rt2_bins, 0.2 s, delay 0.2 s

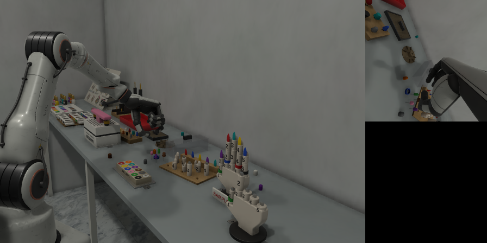R 704 68 99, -8 -50 -86, 97 -24 5, 15, tips 24 40 155, 24 92 156, 9 62 105, -14 57 94, -30 56 84. Base. Camera -328 -705 508, 82 50 -26, 53 -85 2

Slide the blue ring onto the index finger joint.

0 128 127 122 128 128 128 226 128 128 128 128 128 128 128 128 128 128 128 128 128 128 128 128 128 128
